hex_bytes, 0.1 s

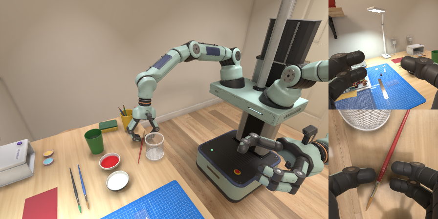R -111 567 653, -9 96 -28, -93 -18 -32, 22, tips 0 -23 158, 15 21 160, -15 21 160. L 214 327 297, -98 -5 -17, -17 4 98, 57, tips 0 40 166, 15 -39 167, -15 -40 167. Camera 582, 0 52 86, 100 0 0

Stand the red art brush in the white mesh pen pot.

7F87F9826800800800DAF8008008008008008008008008008008008008008008009F8800800800800800800800800800
